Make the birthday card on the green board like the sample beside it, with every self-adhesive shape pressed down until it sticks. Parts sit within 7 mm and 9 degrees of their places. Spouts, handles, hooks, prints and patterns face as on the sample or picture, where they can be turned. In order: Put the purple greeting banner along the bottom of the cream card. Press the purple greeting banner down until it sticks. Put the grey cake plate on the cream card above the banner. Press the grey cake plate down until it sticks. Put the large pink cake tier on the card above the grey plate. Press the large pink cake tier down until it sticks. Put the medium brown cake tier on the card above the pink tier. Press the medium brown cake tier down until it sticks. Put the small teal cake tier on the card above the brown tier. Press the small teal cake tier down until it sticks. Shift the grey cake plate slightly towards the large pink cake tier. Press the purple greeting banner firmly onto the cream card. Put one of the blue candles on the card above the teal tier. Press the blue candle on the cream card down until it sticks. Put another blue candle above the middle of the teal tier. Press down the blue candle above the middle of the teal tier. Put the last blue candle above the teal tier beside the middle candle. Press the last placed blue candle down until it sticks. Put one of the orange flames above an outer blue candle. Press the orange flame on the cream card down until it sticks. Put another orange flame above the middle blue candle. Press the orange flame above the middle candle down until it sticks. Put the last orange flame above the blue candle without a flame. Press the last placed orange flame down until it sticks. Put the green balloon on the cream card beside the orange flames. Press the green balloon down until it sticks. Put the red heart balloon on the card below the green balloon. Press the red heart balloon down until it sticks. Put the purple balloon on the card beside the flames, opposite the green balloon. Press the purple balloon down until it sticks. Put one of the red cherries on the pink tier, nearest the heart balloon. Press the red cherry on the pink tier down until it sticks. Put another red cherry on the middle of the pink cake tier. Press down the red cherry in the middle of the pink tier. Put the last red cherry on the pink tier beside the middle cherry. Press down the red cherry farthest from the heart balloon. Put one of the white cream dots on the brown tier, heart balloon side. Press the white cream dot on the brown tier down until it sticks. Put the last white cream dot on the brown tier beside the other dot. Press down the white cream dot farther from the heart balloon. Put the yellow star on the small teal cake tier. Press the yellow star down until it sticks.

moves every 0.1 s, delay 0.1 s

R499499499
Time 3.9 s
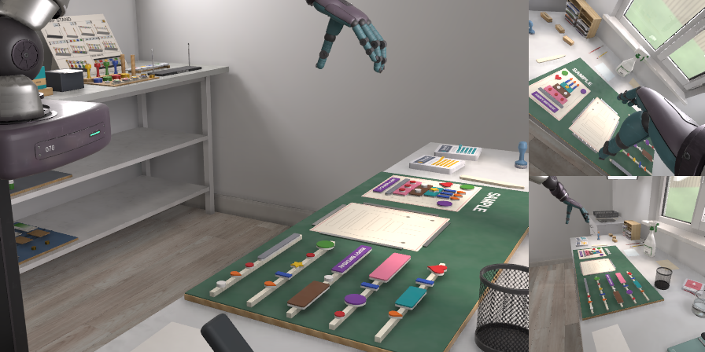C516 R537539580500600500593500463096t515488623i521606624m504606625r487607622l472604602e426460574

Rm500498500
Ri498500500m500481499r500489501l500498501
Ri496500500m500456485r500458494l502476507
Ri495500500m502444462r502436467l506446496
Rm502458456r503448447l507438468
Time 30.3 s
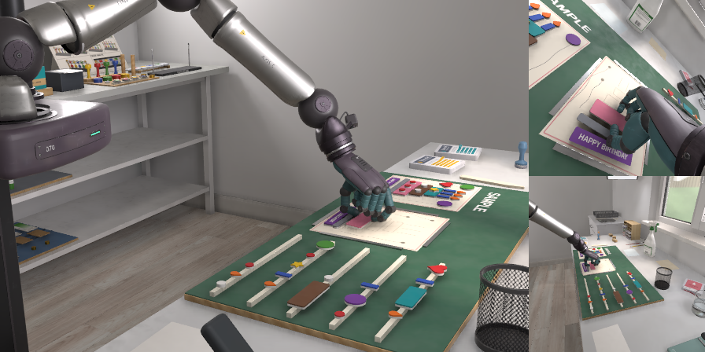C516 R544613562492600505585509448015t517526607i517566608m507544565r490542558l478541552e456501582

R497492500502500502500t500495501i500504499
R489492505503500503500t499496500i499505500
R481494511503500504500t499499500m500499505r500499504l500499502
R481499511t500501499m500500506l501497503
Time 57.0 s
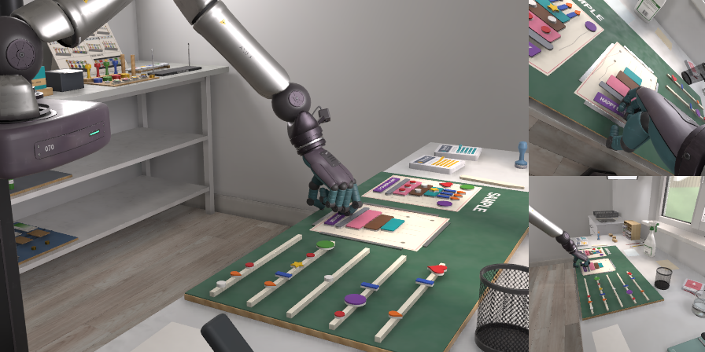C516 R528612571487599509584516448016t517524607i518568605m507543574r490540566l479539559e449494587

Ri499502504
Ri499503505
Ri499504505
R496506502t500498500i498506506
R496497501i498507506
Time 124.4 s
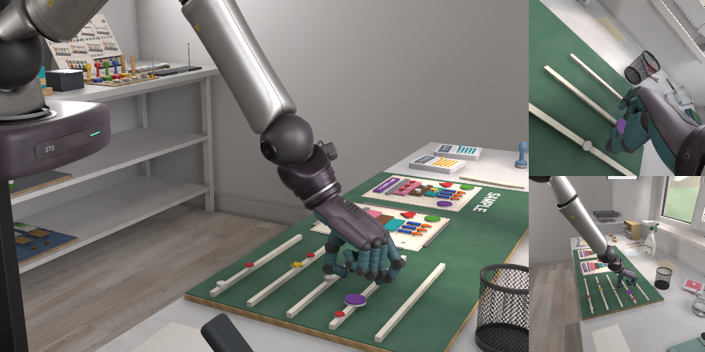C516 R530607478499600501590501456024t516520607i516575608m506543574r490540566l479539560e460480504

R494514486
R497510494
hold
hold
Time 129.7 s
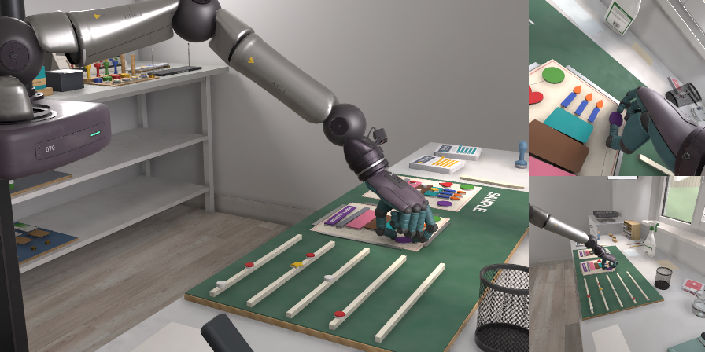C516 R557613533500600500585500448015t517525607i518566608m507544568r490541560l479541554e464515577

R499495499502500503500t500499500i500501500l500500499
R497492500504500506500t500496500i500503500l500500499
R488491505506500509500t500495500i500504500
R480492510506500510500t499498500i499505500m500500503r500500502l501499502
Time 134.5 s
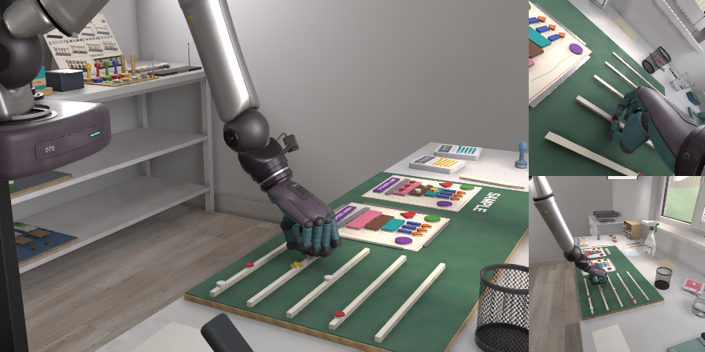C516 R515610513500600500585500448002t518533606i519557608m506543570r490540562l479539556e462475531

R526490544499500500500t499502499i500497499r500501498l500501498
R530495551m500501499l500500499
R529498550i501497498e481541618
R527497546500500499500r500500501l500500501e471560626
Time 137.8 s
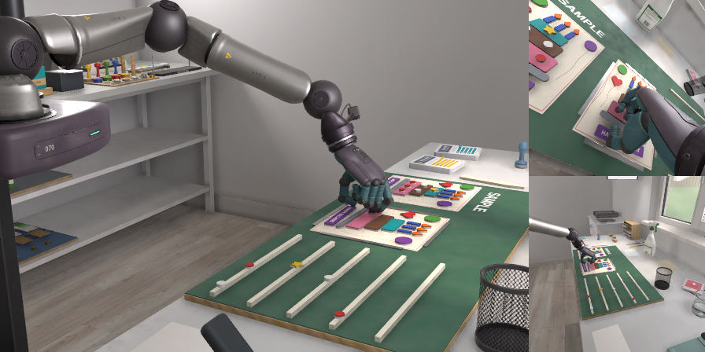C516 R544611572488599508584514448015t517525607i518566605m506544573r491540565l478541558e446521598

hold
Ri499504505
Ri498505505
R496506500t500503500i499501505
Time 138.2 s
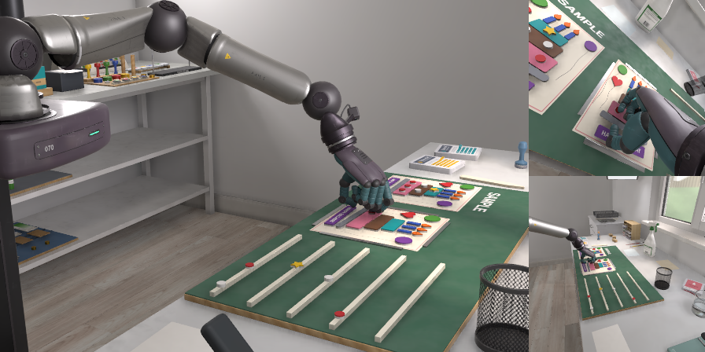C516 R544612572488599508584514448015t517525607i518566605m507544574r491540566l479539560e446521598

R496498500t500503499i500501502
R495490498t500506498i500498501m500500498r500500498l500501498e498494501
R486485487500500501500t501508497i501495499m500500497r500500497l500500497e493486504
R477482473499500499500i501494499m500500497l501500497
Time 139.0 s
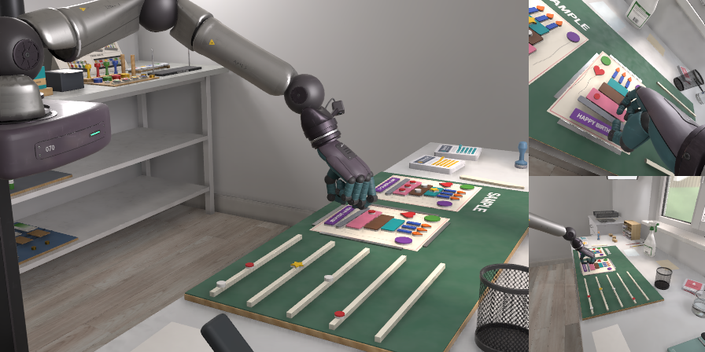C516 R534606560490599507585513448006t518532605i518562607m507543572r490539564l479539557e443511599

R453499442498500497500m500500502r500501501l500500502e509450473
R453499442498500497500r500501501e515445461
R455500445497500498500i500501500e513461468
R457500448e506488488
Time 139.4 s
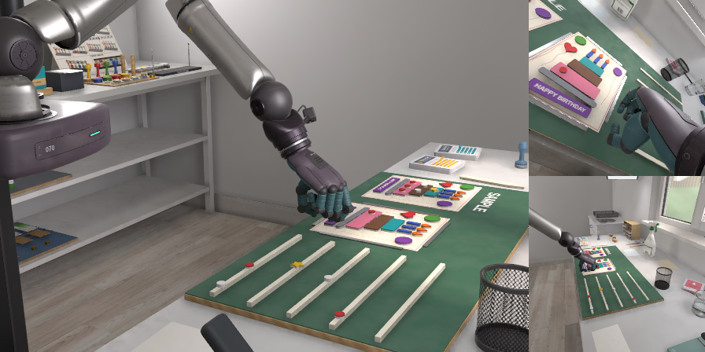C516 R520606542493600506585509448011t517529606i517565607m507543574r490540566l479539560e445495591

R457501449497500499500
R457500448498499498500
R456499445498499497500
R456497443498499496500
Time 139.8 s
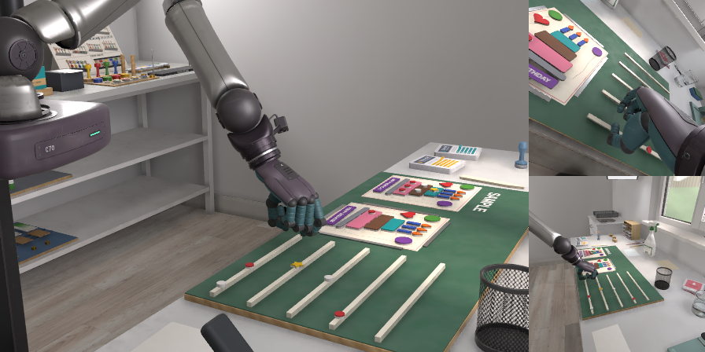C516 R506607526494600504585507448011t517529606i518566607m507543575r490540566l479539560e446495590

R458499445498500496500
R461502450498500496500
R469507460498500496500
R478512472
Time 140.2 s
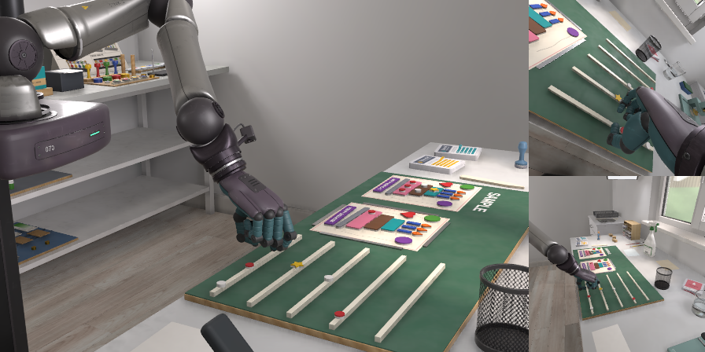C516 R494607509498600502585503448011t517529606i518566608m507543575r490540566l479539560e449509593

R486514484499500498500
R493512492499500499500
R496508497
hold
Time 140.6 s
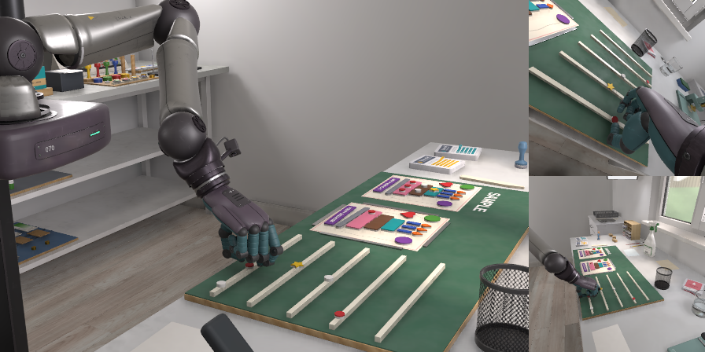C516 R489611504500600500585500448011t517529606i518566608m507543575r490540566l479539560e452520592

hold
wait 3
Rt500504500i500495500
R500500500
hold
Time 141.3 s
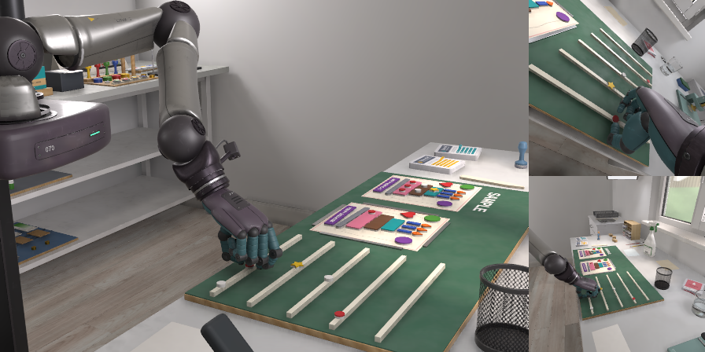C516 R489612504500600500585500448010t517529606i517565608m507543575r490540566l479539560e452521593

Rt500502500i500495500
Ri500495500
Rt500498500
Rt500496500i500495500
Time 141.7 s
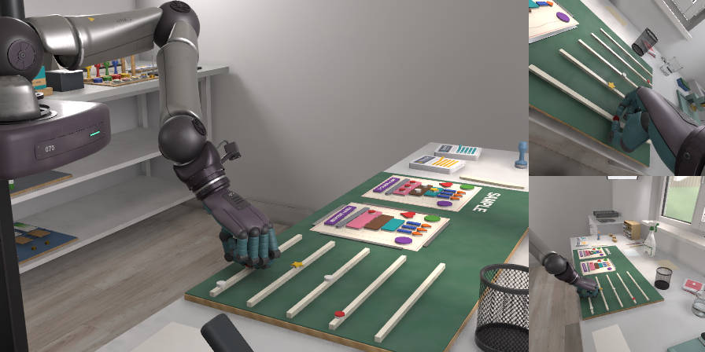C516 R489612504500600500585500448003t517533606i518559608m507543575r490540566l479539560e452521593

Rt501500500i500499499
Rt501504499i501497498m500500497r500500498l500500498
Rr500500497l501500497
Rt500504499i501497499m500500497
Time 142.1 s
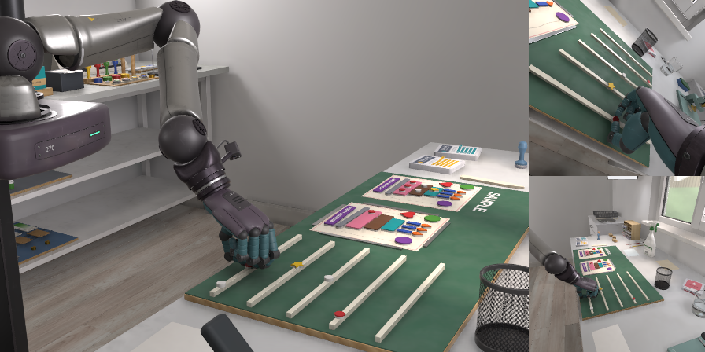C516 R490612504500600500585500448003t518532606i519557608m507543574r490540566l479539559e452521593

Ri501496498m500500497r500500497l501500497
Rm500500497r500500497
Rm500500497l500500498
Rm500500497r500500497l500500498
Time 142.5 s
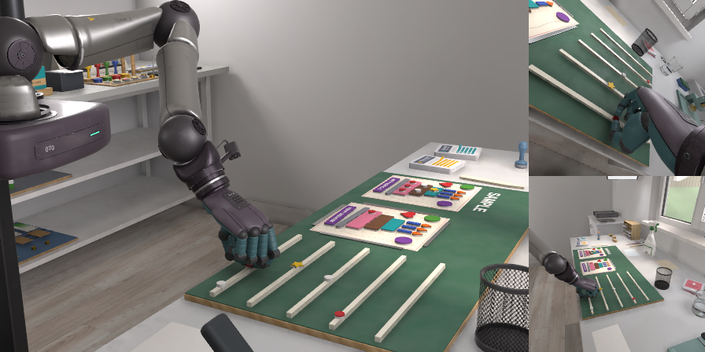C516 R489612504500600500585500448002t518533606i519557608m507543570r490540562l479539556e452521593

hold
Ri500496498m500500497r500501498l500501498
hold
hold
Rm500501499r500501499l500501499
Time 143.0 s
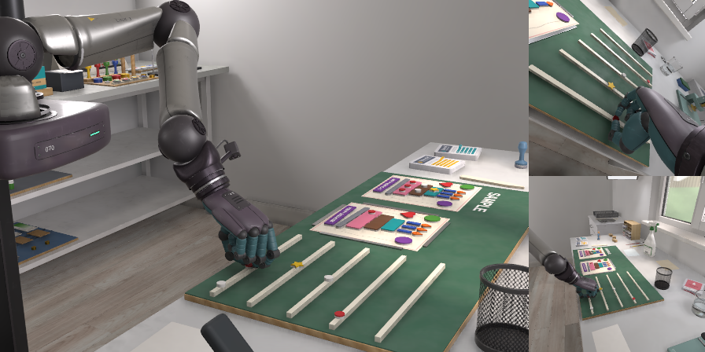C516 R489612504500600500585500448002t518533606i519558608m507543566r490541559l479540553e452521593

R500496500
R501490501
R508485508
R518484520t500504498i501495498r499501499
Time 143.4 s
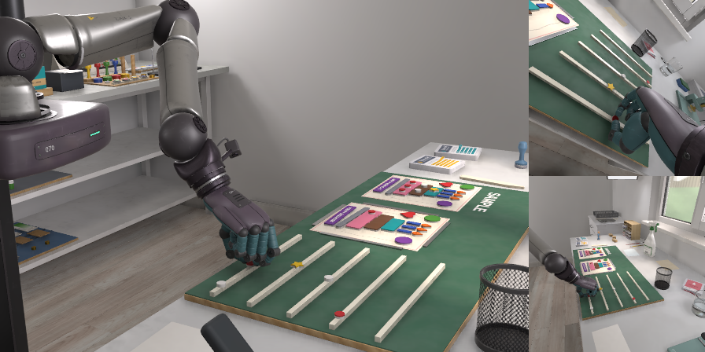C516 R490610504500600500585500448002t518533607i518557608m507544565r490542558l478541552e451518593

R531487534
R541492544t500503498
R547496551t500502499i501497499m500500501r500500501l500500501
R549498554m500500502r500499502l501500502
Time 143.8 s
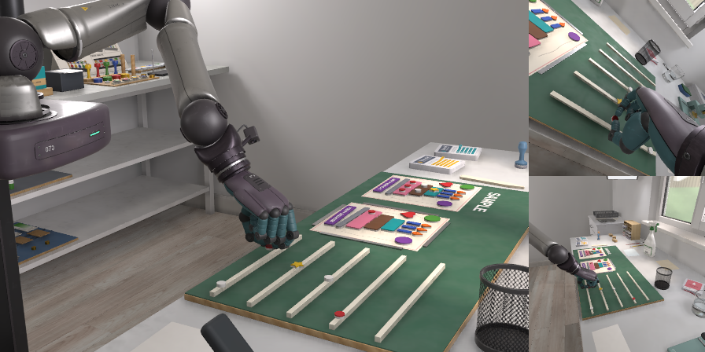C516 R501607516500600500585500448002t518533607i519557608m507544565r490542557l478541552e446508595

R550499555i500497498m500500503l501499502
R550499555500500500500r500499502
R548500552
R546498548e532439422
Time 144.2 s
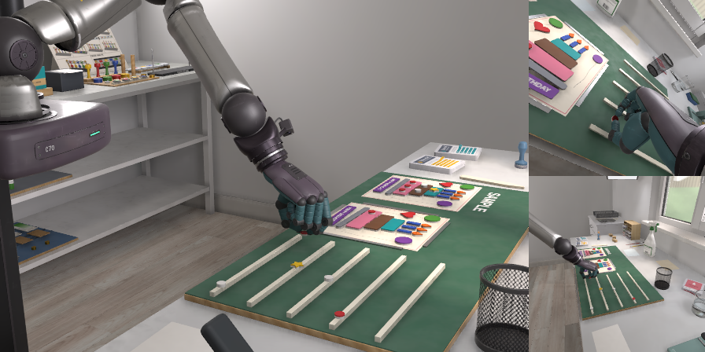C516 R515608531499600500585501448002t518533607i518557608m507544567r490541560l479540554e445498592

R544496545e534452417
R545493546500500498500t500503498i501496498e532472425
R546494549e528494446
R544499549t500502499e525510466
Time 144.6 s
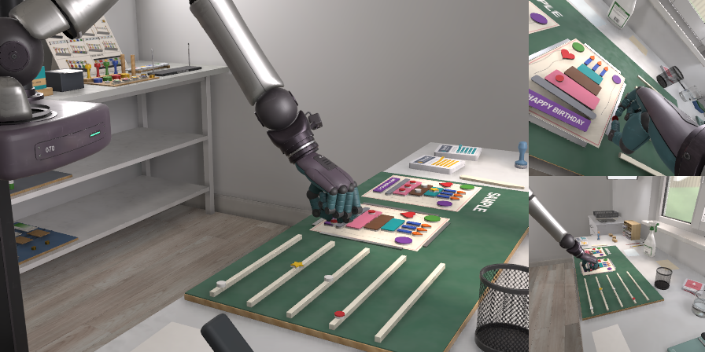C516 R529607546500600500585500448002t518533607i518557608m507544567r490541560l479540554e455482569

R540504545e522521481
R530510535t500503498e518525493
R520514523t500502498e513524499
R510513513e509519503
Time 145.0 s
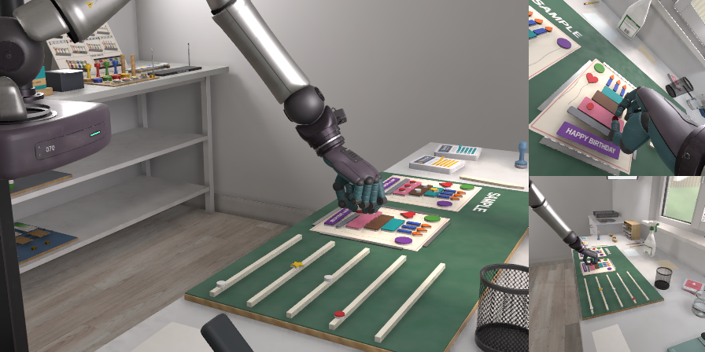C516 R543609560500600500585500448002t518533607i519557608m507544568r490541560l479540554e463488560

R504510505e505513503
R501506502i500497499
hold
hold
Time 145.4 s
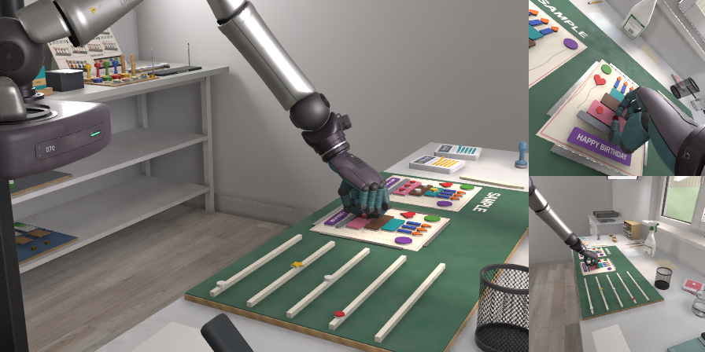C516 R544612561500600500585500448002t518533607i518557608m507544568r490541560l479540554e465491561

hold
R499500500t500501499i500498499
R499499500501500501500t500501500i500499500
R499497499502500504500t500498500i500502500
R498494500505500508500t500495501i499504500
R490492505507500510500t500492500i499510500m500500501r500500501l500500501
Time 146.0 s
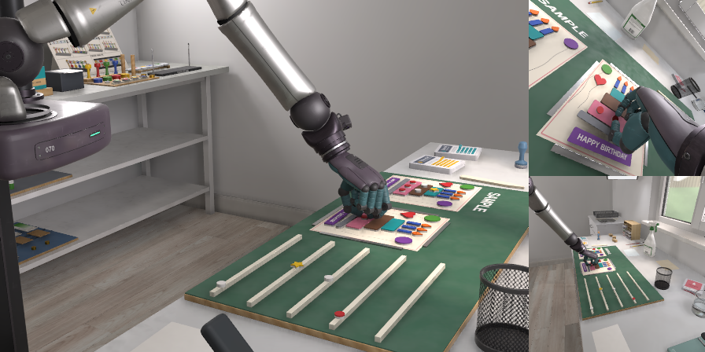C516 R544612562498600501585502448004t518533607i518558608m507544568r490541560l479540554e466490557

R482492510507500511500t500493501i499510500m500499503r500500502l500500502
R482497510505500508500t499496500m500499505r500498503
R487503507503500505500t499499499m500500505r500499503l500500502
R494510503r500499503
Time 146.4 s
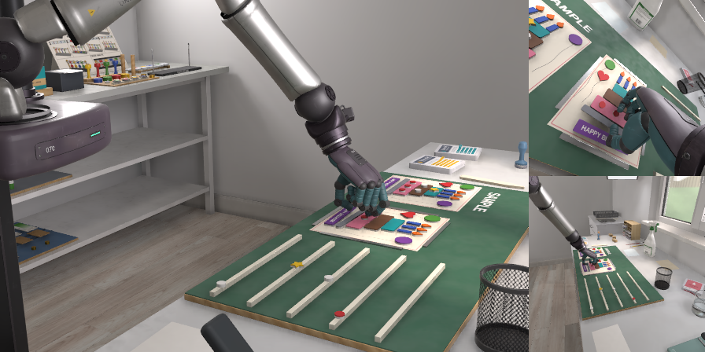C516 R540610564489599507584513448016t518525607i517568608m507543570r490541562l478540556e467488551

R497513500l500500502
Rr500500502
R497511500
Rm499500501l501500501
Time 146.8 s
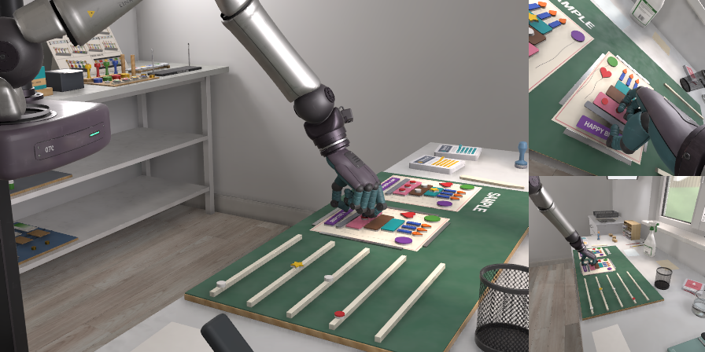C516 R539611564488599508584514448015t517525606i518566605m507544573r490540565l478540558e467489550

Ri499504504
hold
Ri498506506l500499501
R495507501t501502500i499504505
R495499501t500502500i499501503m500500499r500501500
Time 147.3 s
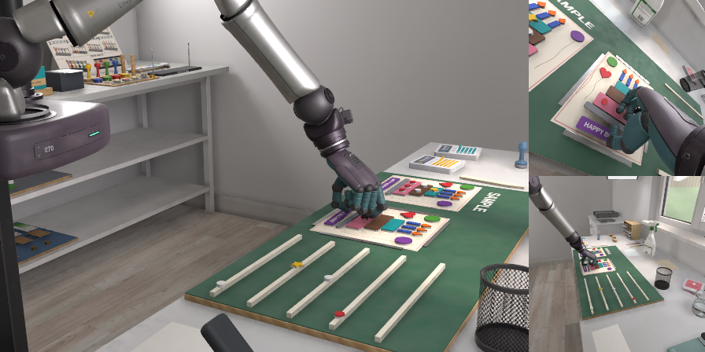C516 R540611564489599508584514448014t517525606i518566604m506544574r490540566l479539559e467489550

R495491497t501505499i500498502m500500497r500501498l500500498e497491494
R493486482t501508498i501494500r500500497l501500497e495485490
R491483463499500500500m500500497r500500497
R490485444499500498500t500505498i500495498m500500497r500500497l501501497
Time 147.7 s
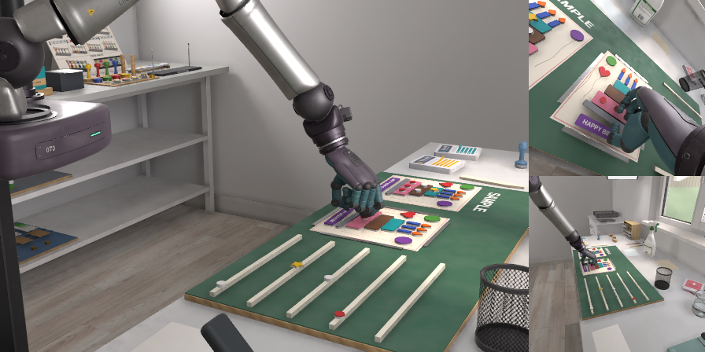C516 R538608561487599508584515448005t518533605i518562606m506544571r490540563l479539557e466485548

R487490433499500498500t499495502i499504502m500500502r500500502l500500502
R486495426499500497500m500500502r500500502l500500502
R485498424498500497500r500501503l500499503e496488481
R485499423m500500502r500500502l500500502e497491485
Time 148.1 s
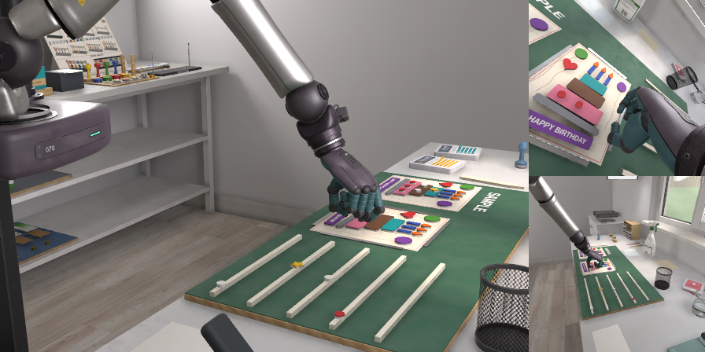C516 R534606539490599507585512448011t517529606i518565608m506544572r490540565l479539558e464479541

R486499423498500498500
R486499423498500498500m500500502
R485499423498500497500
R485499423
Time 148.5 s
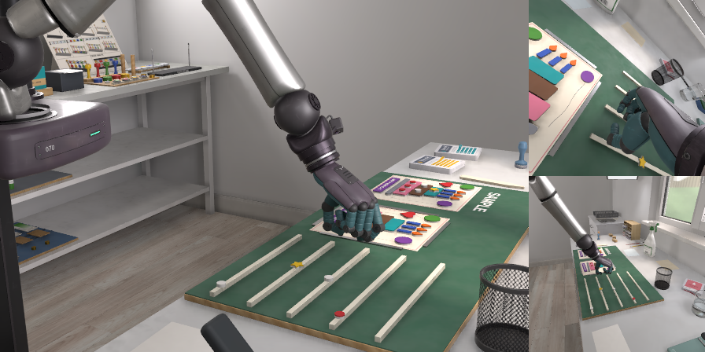C516 R531606518492600505585509448012t517528607i517566608m506544574r490540566l479539560e463478538

R485499423499500497500e507512501
R485499423499500497500e510516498
R485499423498500497500
R486498424498500497500
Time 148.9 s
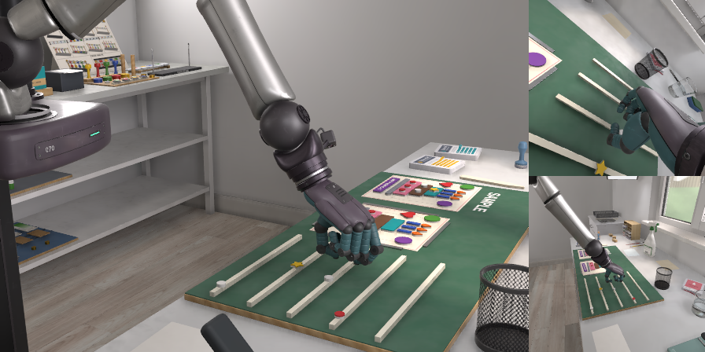C516 R527607494495600504585506448012t517528607i517566608m506544574r490540566l479539560e465480537

R486499424498500497500
R487501430498500497500
R489505438498500497500
R491510455498500497500
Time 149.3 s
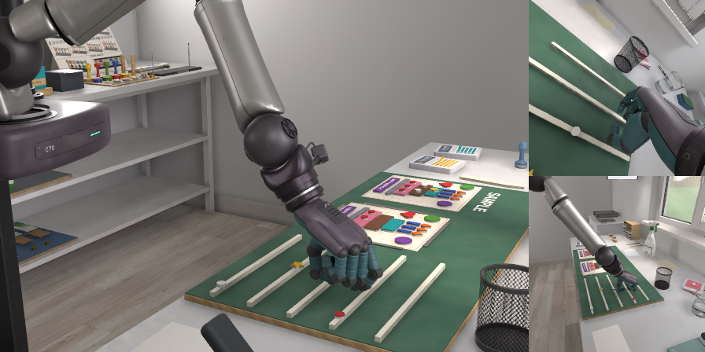C516 R523607471498600502585503448012t517528607i517566608m506544574r490540566l479539560e468486531

R494513470
R496513485
R498510493
hold
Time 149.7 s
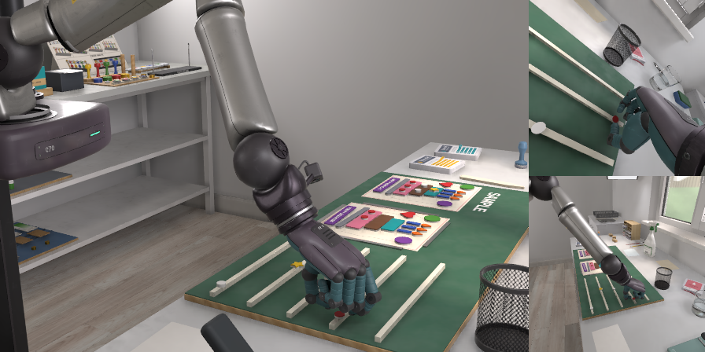C516 R521611461500600500585500448012t517528607i517566608m506544574r490540566l479539560e472494526

hold
hold
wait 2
Rt500505500i500495500
R500500499
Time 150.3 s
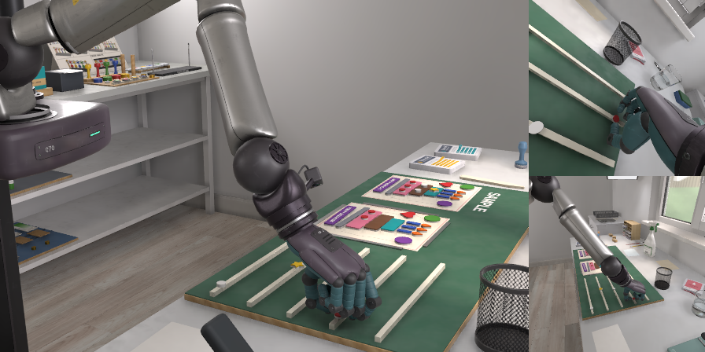C516 R521612461500600500585500448012t517528607i517566608m506544574r490540566l479539560e472494527

hold
Ri500495500
Rt500499500i500495500
Rt500496500i501495500
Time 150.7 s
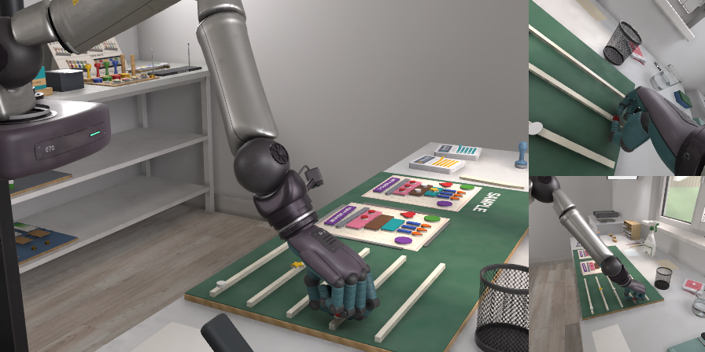C516 R521612461500600500585500448004t517532607i518559608m506544574r490540566l479539560e472495526

Ri501495500
Ri501495500
Rt500503499i500498498l500500499
R498498501t501506498i501497497m500500497r500500497l501500497
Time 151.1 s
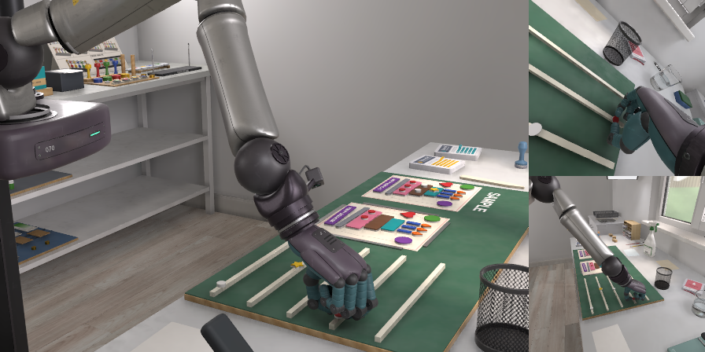C516 R522612461500600500585500448005t517529606i519556609m506544574r490540566l479539560e472495526

R498493502e497493499
R500486506m500500497r500500497e494486501
R503484518i500496498m500500497r500500497l500500497e493483510
R506486533m500500497r500500497e493483522
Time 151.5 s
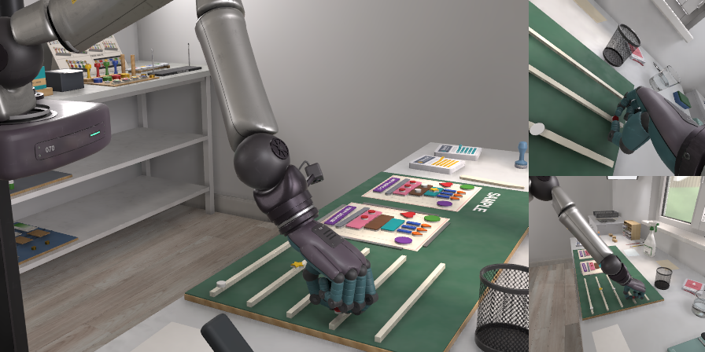C516 R522609462500600500585500448003t518533606i519557608m506544571r490540563l479539557e472493526

R509490549m500500497r500500497e493486534
R510494560t499502498m500500497r500501497l500501498e493490541
R511497566e491491545
R511499568m500500497e490493545
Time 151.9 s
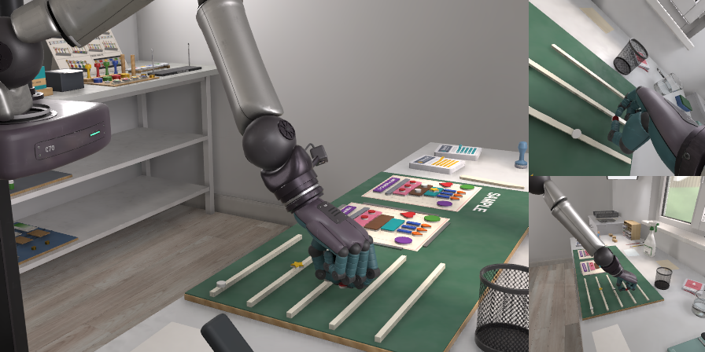C516 R525606479500600500585500448003t518533606i518557608m506544567r490541559l479540553e469488539

R512500569m500501498r499501499l500501499e489495542
R512500569e488496540
R512499569e488496537
R512499568e487496533
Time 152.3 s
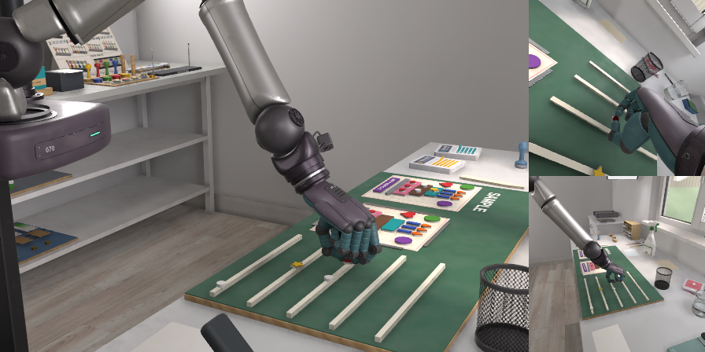C516 R529607501500600500585500448003t518533606i518557608m506545565r490541558l478541553e465486552

R512499568e488496529
R512500568e487497526
R512499568
R512500569
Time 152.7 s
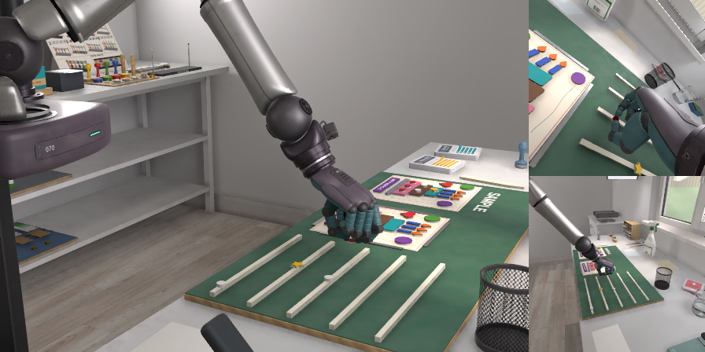C516 R533606519500600500585500448003t518533606i518557608m506545565r490541558l478541553e462485559

R512499569
R512500568
R510502562
R509506554e497512518
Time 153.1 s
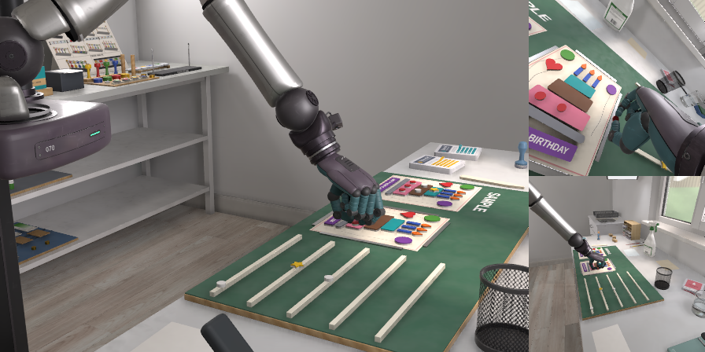C516 R537607541500600500585500448003t518533606i518557608m506545565r490541558l478541553e459485565

R506510539e499515517
R504514526e501517515
R502512513e502514510
R500510506e502511506
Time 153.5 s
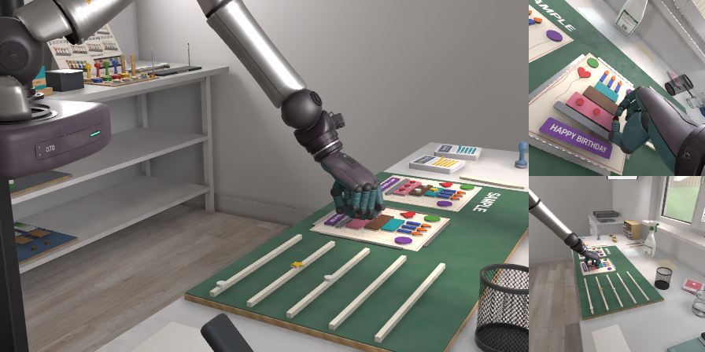C516 R540611554500600500585500448003t518533606i518557608m506545565r490541558l478541553e459490571

Re501506503
hold
hold
hold
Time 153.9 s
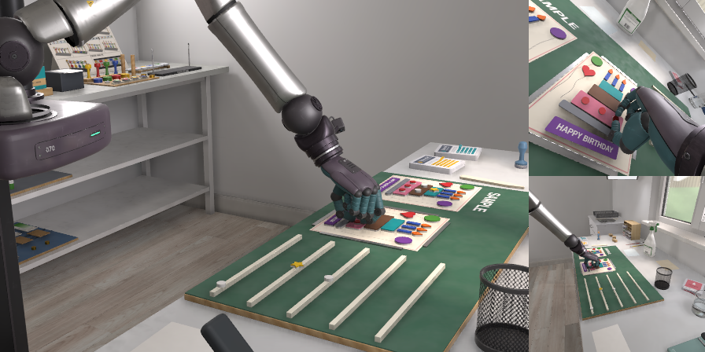C516 R540612554500600500585500448003t518533606i518557608m506545565r490541558l478541553e459491571

R499499499t500501499i501498499
R499498499t500500501i500499500
R499495499502500503500t500497501i500502500
R498492500504500507500t500495501i499505500
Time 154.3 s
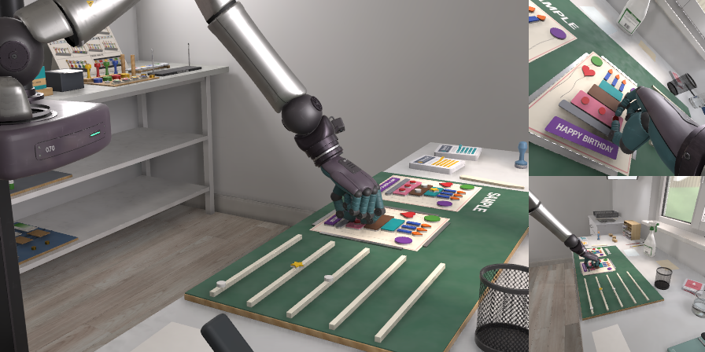C516 R540612554500600500585500448003t518533607i519557608m506545565r490541558l478541553e459491571

R490491504507500511500t499491500i498512499m500499502r500500502l500500502
R482492510507500511500t500494500m500499505r500500503l500500503
R482497510506500509500t499497499i499506500m500500506r500500504l500500503
R487503507t500500499m500500506r500500504
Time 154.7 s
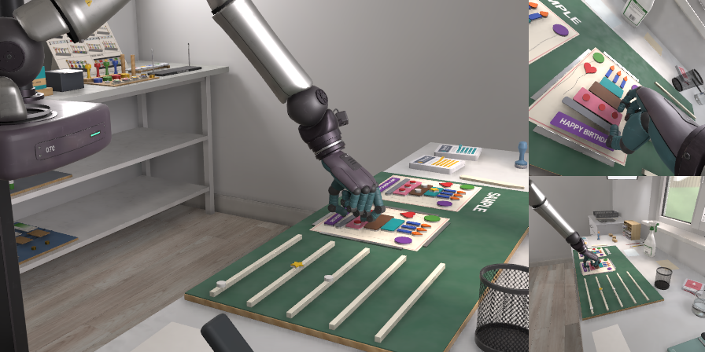C516 R536610556490599506585512448016t517525607i517568607m506544568r490541560l478541555e462486560

R494509503m500500505l501498503
R498513501r500500502l501498503
R498511500r500500502l501499503
hold
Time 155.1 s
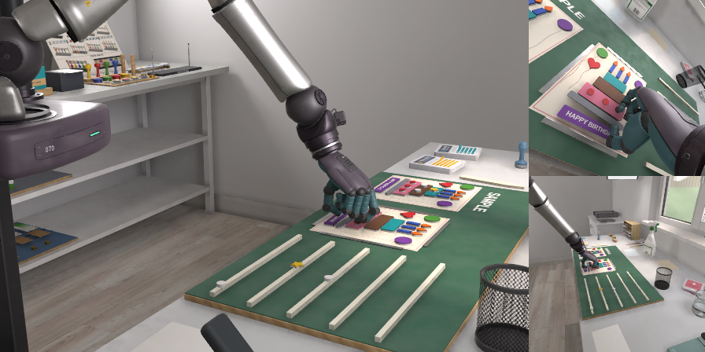C516 R535611557487599508584515448015t517525606i518567606m506544574r490541564l479539558e463485557

Ri499503503
Ri499504504r500499501
R496508502
Ri499505505
R496507502t500502500i499503504
R496499501i499501503
